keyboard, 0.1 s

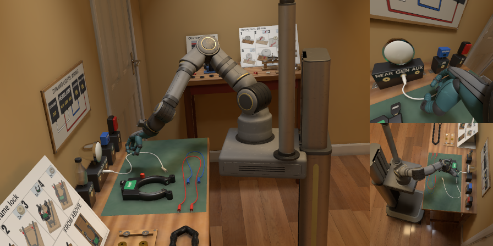R -258 651 1426, -37 84 -38, -61 9 79, 10, tips 15 23 91, 15 56 92, 5 36 62. Base. Camera 738, -3 35 94, 100 8 0

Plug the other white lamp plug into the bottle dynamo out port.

> d6 r1 w2 q4
